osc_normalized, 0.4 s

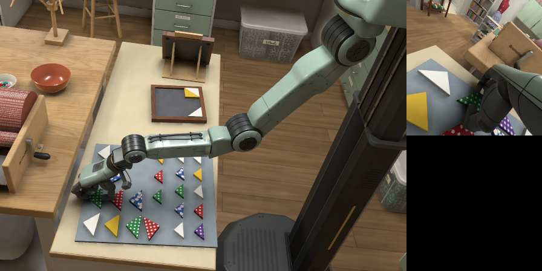R 760 186 15, 0 0 -100, 100 5 0, 22, tips 22 27 129, 22 84 131, 8 53 81, -13 49 72. Base. Camera 514 1056 1169, -6 -73 -68, -99 -4 13

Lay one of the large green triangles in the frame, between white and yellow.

[-0.038, -0.074, 0.205, 0.000, -0.003, -0.040, 0.68, 0.000, 0.000, 0.000, 0.000, 0.000, 0.000, 0.000, -0.001, 0.007, 0.000, 0.000, 0.007, 0.000, 0.000, 0.000]
